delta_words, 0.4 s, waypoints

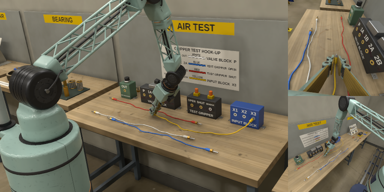R -29 867 1842, -40 79 46, 76 0 66, 12. Base. Camera 909, -4 38 92, 99 10 0

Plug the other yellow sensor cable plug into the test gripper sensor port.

R right 38 up 62 near 20 cw 12 close 12
